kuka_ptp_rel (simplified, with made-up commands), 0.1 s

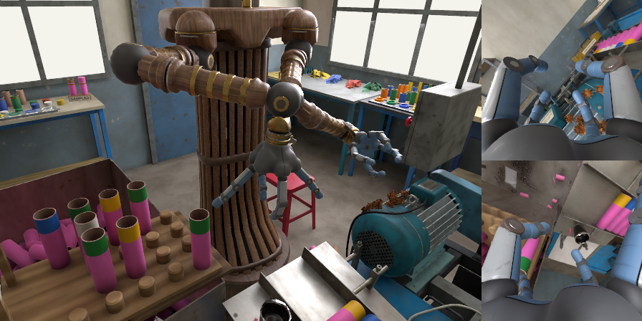R joints 47 99 -97 97 94 -85 61, 723 -280 1106, 1 -9 -100, 98 -20 3, 69, tips 0 -45 179, 146 0 157, 0 44 179, -143 0 160. L joints -43 83 137 134 28 -116 -29, 644 246 1085, 97 -26 0, -26 -97 0, 79, tips 0 50 179, 49 0 179, 0 -49 179, -49 0 179. Torso joints 401. Base. Camera 1321 -666 1598, -80 40 -45, 44 90 1

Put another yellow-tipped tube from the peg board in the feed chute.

R: PTP_REL {A1 2.72, A2 0.58, A3 0.85, A4 0.73, A5 0.93, A6 -0.01, A7 -0.10}
R: GRIP(69.5)
L: PTP_REL {A1 0.03, A2 -0.04, A3 0.02, A4 -0.05, A5 0.01, A6 -0.01, A7 0.00}
L: GRIP(79.1)
